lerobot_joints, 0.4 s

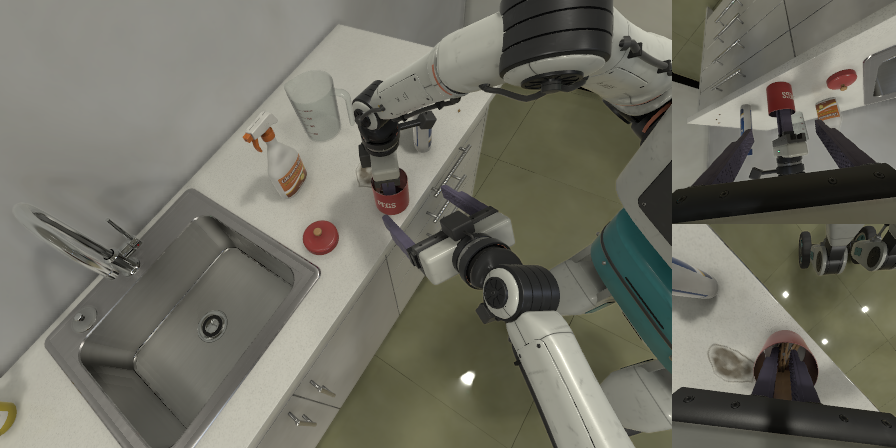R joints 134 -13 142 110 50 47 133, 410 -374 862, 0 0 -100, 22 98 0, 19. L joints 95 10 -95 105 -114 29 -148, 391 -244 988, 15 -85 -50, 99 17 0, 105. Torso joints 291. Camera 501 81 1554, 5 -52 -85, -95 25 -21
{"right_j1.pos": 133.8, "right_j2.pos": -12.7, "right_j3.pos": 142.5, "right_j4.pos": 109.6, "right_j5.pos": 49.7, "right_j6.pos": 47.5, "right_j7.pos": 133.2, "right_grip.pos": 14, "left_j1.pos": 95.4, "left_j2.pos": 9.9, "left_j3.pos": -94.9, "left_j4.pos": 105.3, "left_j5.pos": -113.8, "left_j6.pos": 28.6, "left_j7.pos": -147.6, "left_grip.pos": 82, "t1.pos": 291.0}

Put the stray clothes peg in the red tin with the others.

{"right_j1.pos": 140.3, "right_j2.pos": -16.0, "right_j3.pos": 138.6, "right_j4.pos": 108.3, "right_j5.pos": 44.3, "right_j6.pos": 56.5, "right_j7.pos": 136.7, "right_grip.pos": 14, "left_j1.pos": 95.5, "left_j2.pos": 9.9, "left_j3.pos": -94.8, "left_j4.pos": 105.4, "left_j5.pos": -113.8, "left_j6.pos": 28.6, "left_j7.pos": -147.6, "left_grip.pos": 82, "t1.pos": 290.8}
